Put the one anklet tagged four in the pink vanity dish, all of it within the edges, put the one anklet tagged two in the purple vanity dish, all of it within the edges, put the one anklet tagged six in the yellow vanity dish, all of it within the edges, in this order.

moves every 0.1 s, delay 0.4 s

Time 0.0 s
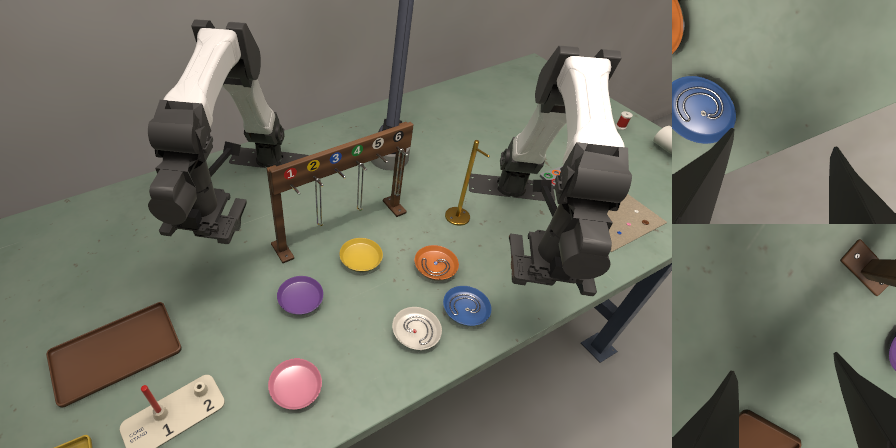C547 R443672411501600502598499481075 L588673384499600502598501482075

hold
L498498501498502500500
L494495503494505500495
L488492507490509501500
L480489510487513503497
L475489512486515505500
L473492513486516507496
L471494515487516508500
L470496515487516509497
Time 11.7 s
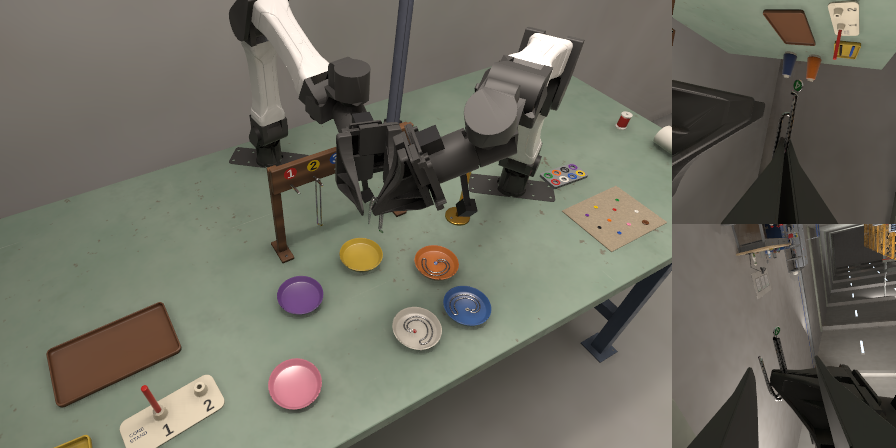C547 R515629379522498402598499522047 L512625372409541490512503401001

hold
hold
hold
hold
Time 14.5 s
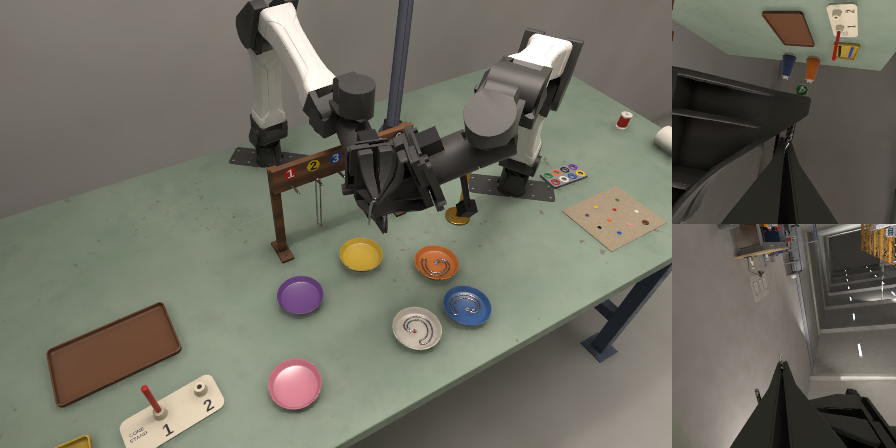C547 R517631371523499403597499523001 L512625372410542490512503401003

R499504495502499501500
R493508490504498502500
R484514484507497503500 L505503503500501500500
R475519476510496504500 L513509510502504500500
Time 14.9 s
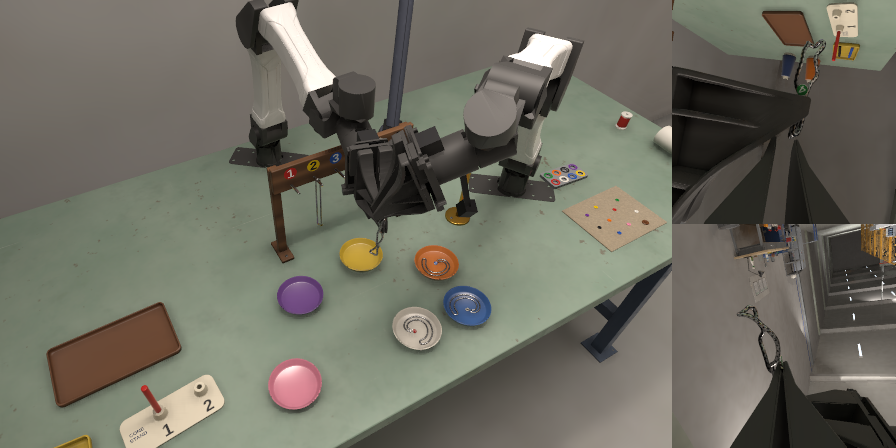C547 R517631370523500403597499523001 L512625372410542490512503401013

R465523470513497505500 L517519524505508501504
R453522465513501505500 L512529541509513502500
R435520457511507506500 L504537562515517501504
R418515447508513507500 L497543577522520500500
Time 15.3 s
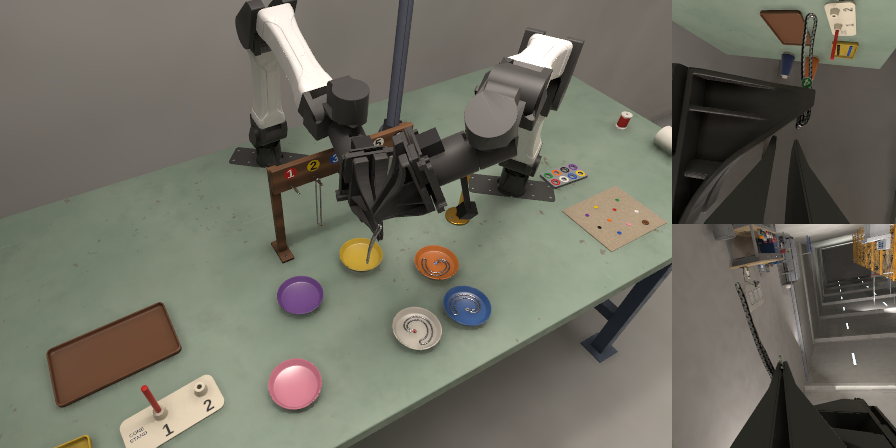C547 R514636367530508405595501530001 L513627371410541489512500401013

R405510436505518509500 L490548594529524499504
R393504427500523511500 L482553611537529497500
R384500417495527513500 L476558628545533494504
R379498408489530515500 L470562643551537493500
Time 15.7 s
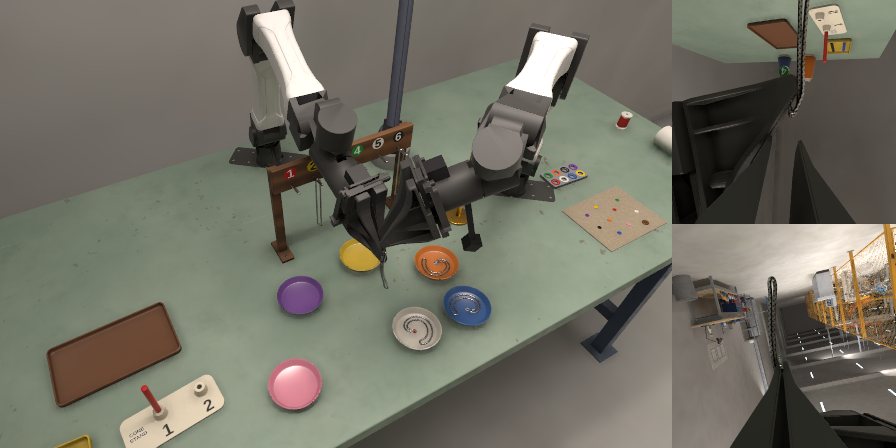C547 R515651367555537425582493556001 L514640369408537489505483402022

R379498400483533517500 L467565656557540492504
R384500395477534519500 L468563667562543491500
R391500390471533520500 L472553672564544490500
R502497499499500499500 L501497499500500500500
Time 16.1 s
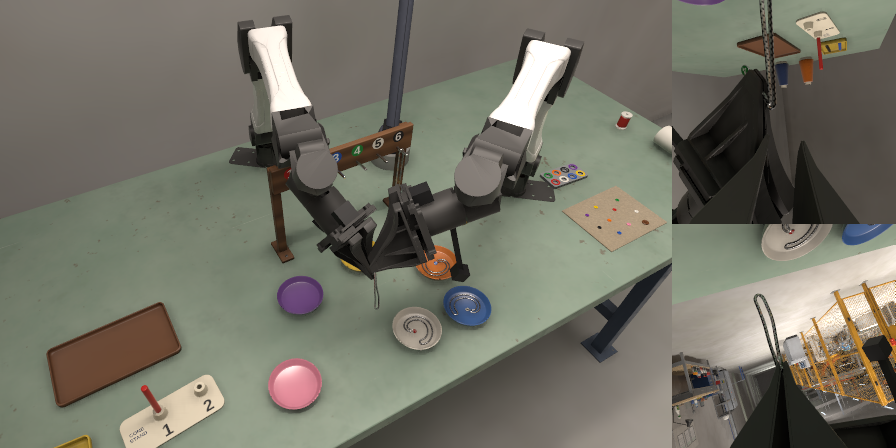C547 R510662369563557447573479565001 L508650368408536489501472404023

R503492497497501499500
hold
R496492478 L504490511505504503500
hold
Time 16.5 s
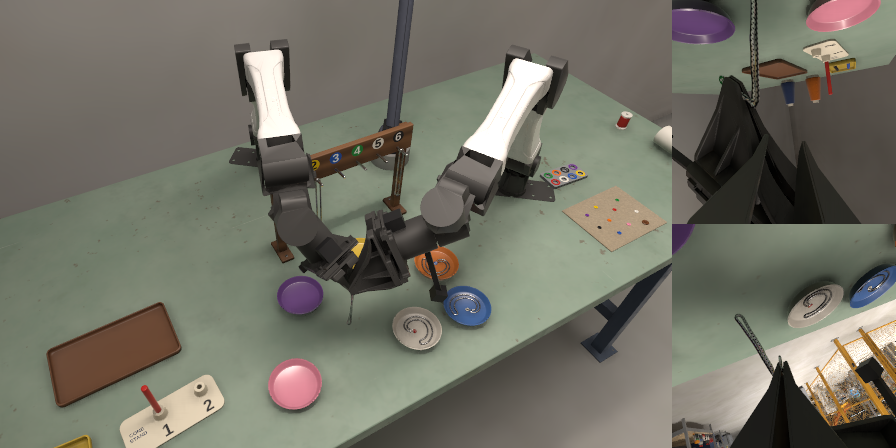C547 R505674376564570468570464562001 L503661367410541487500470405028

hold
hold
L502493511
R498492490
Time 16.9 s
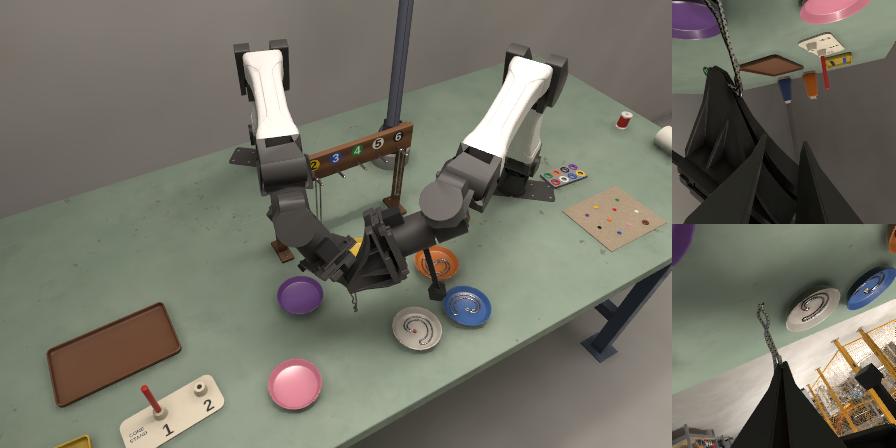C547 R505673374563569465571467562001 L504659366409538485501467405028

hold
hold
hold
hold
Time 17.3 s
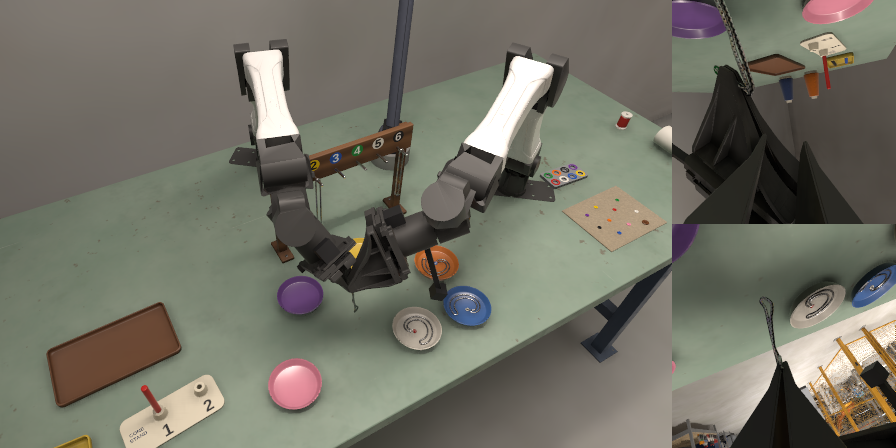C547 R505673374562570464571468562001 L504659366409539487501469405028

hold
hold
hold
hold
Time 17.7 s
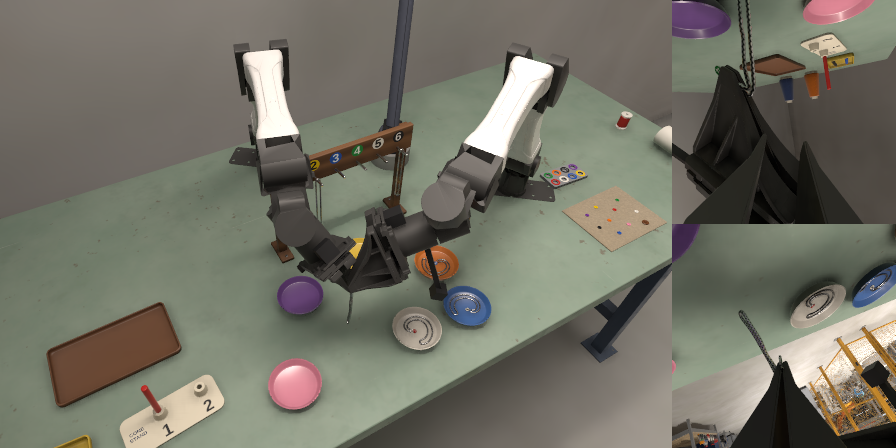C547 R505673374562570464571468562001 L504659366409539487501469405028

hold
hold
hold
hold
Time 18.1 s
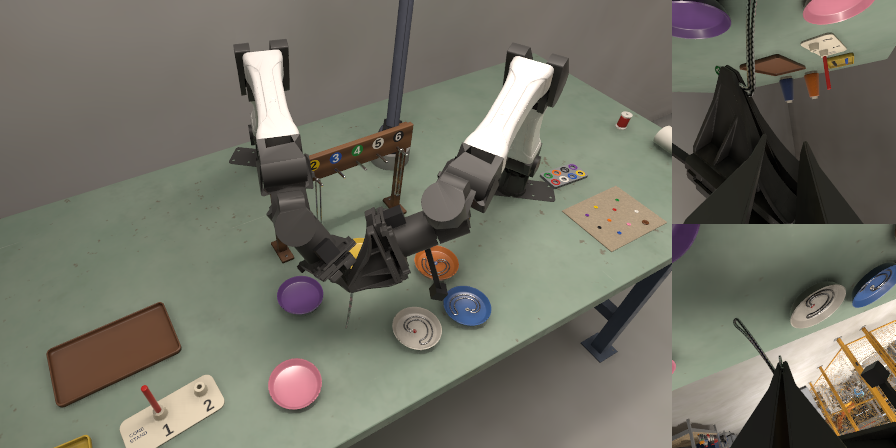C547 R505673374562570464571468562001 L504659366409539487501469405028

hold
hold
hold
hold
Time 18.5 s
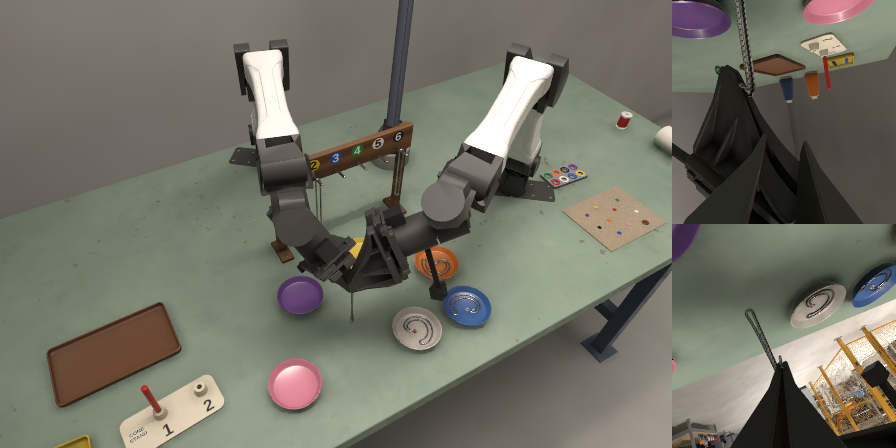C547 R505673374562570464571468562001 L504659366409539487501469405028

hold
hold
hold
hold
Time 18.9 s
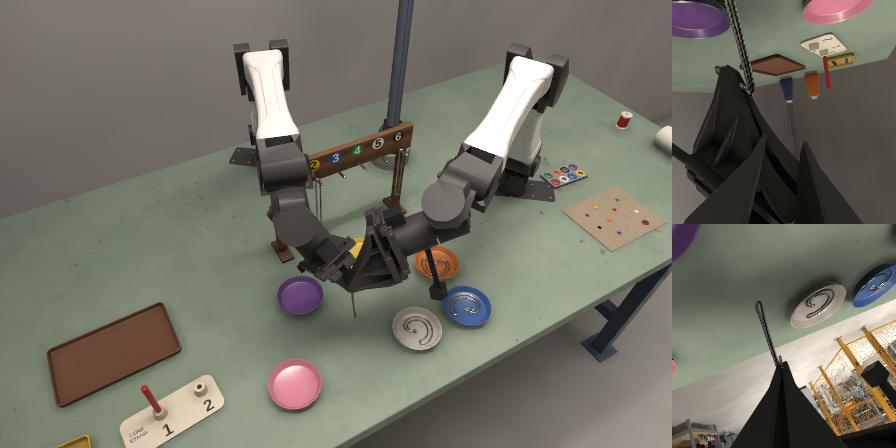C547 R505673374562570464571468562001 L504659366409539487501469405028

hold
hold
hold
hold
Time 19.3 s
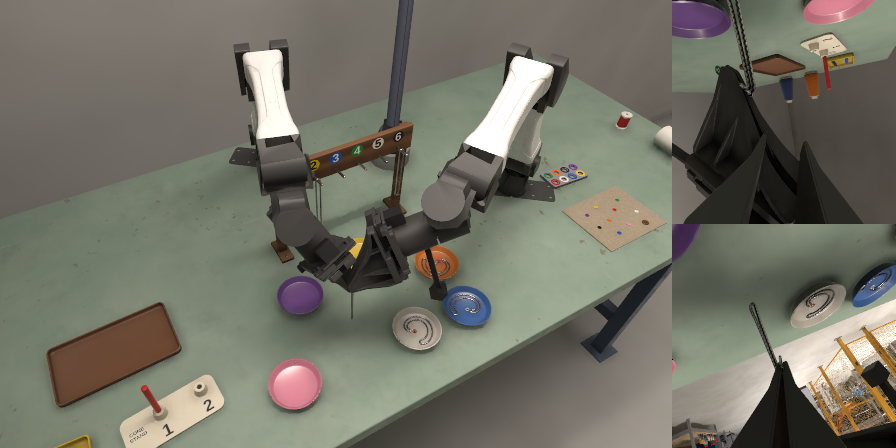C547 R505673374562570464571468562001 L504659366409539487501469405028

hold
hold
hold
hold
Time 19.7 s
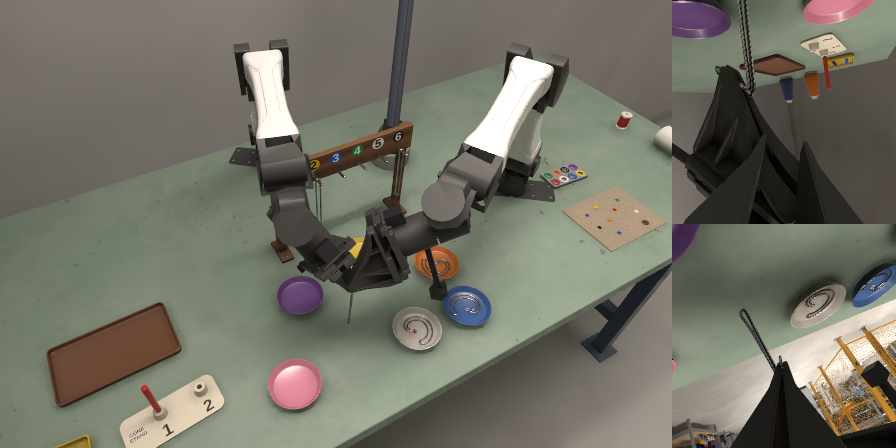C547 R505673374562570464571468562001 L504659366409539487501469405028

hold
hold
hold
hold
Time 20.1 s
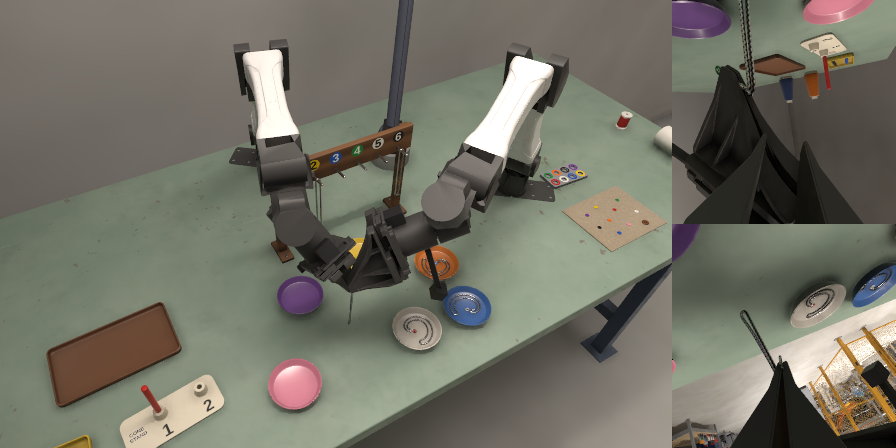C547 R505673374562570464571468562001 L504659366409539487501469405028

hold
hold
hold
hold
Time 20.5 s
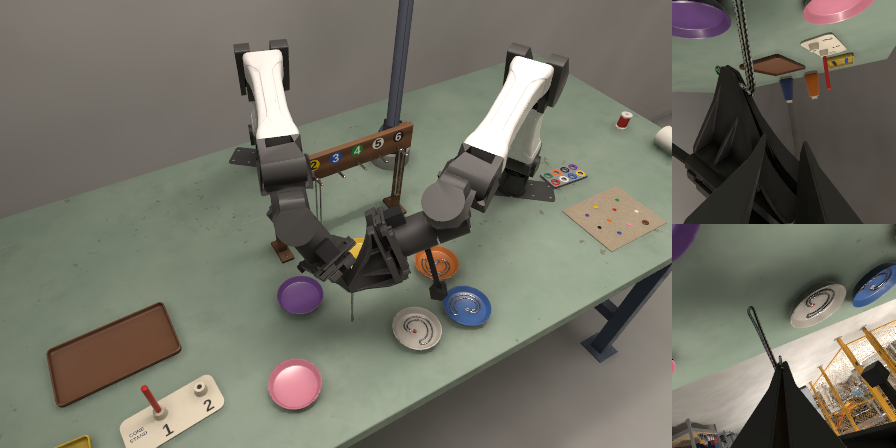C547 R505673374562570464571468562001 L504659366409539487501469405028

hold
hold
hold
hold
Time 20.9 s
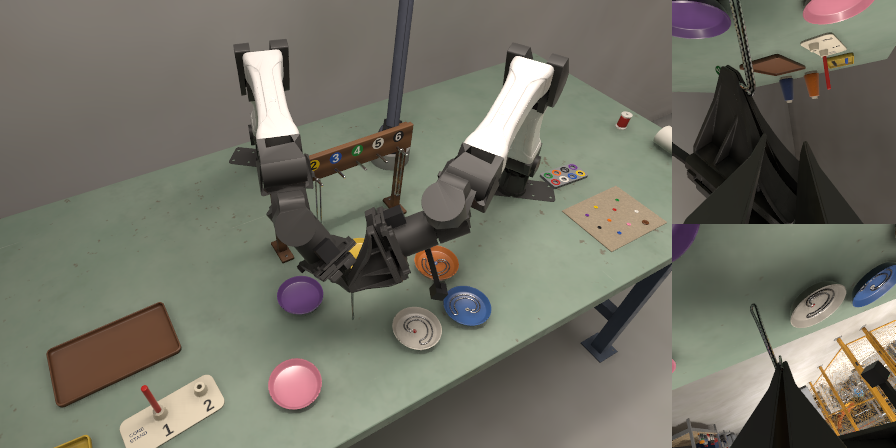C547 R505673374562570464571468562001 L504659366409539487501469405028

hold
hold
hold
hold
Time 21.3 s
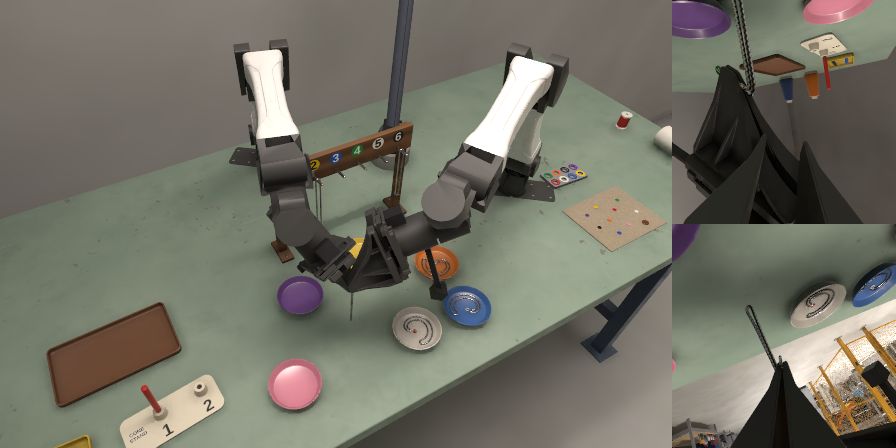C547 R505673374562570464571468562001 L504659366409539487501469405028

hold
hold
hold
hold
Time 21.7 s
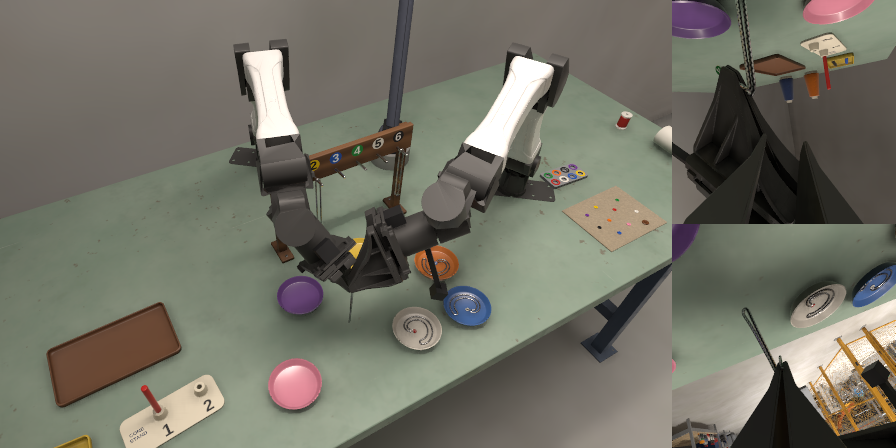C547 R505673374562570464571468562001 L504659366409539487501469405028

hold
hold
hold
hold
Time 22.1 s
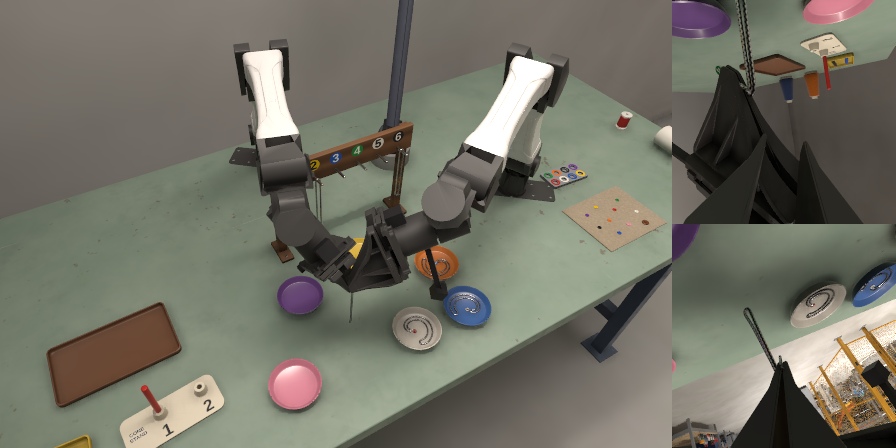C547 R505673374562570464571468562001 L504659366409539487501469405028

hold
hold
hold
hold
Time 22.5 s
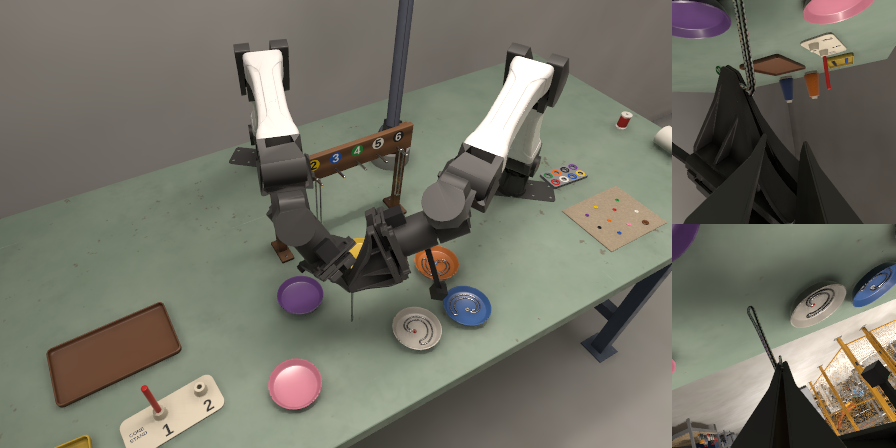C547 R505673374562570464571468562001 L504659366409539487501469405028

hold
hold
hold
hold
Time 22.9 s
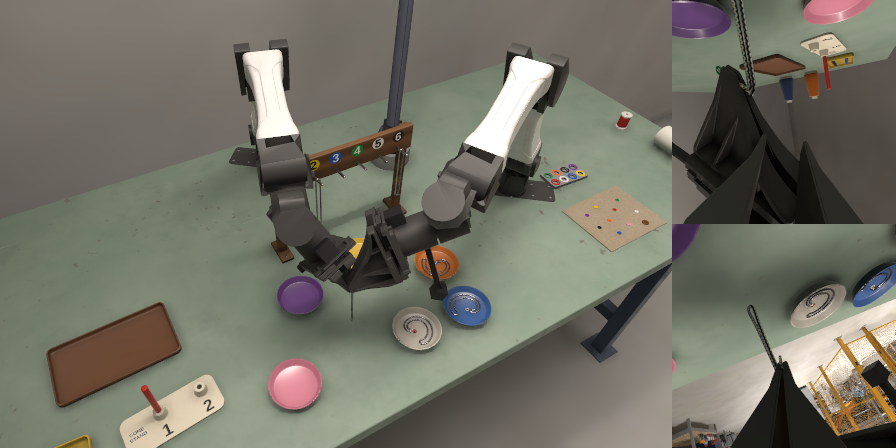C547 R505673374562570464571468562001 L504659366409539487501469405028

hold
hold
hold
hold
